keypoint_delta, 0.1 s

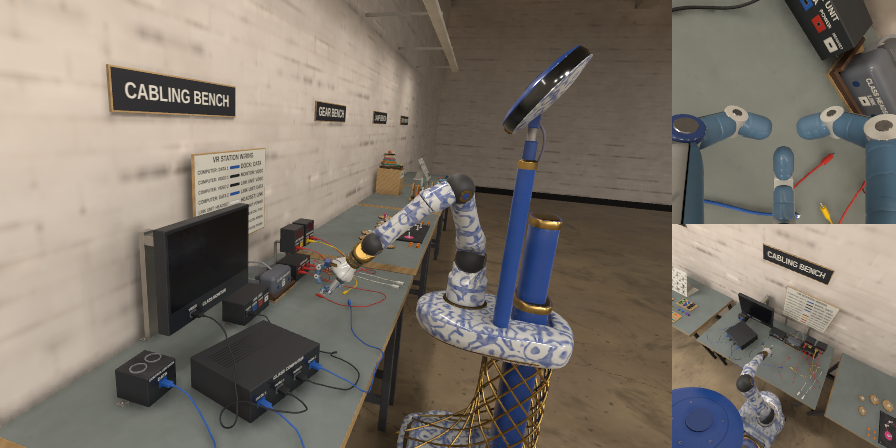R -20 572 1346, -66 73 19, 1 -25 97, 24, tips 0 -20 133, 17 10 133, -17 10 133. Base. Camera 702, 1 24 97, 100 -6 0

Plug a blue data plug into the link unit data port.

R507504501505505513514502521t500500500i501501500m500500500 B500500500
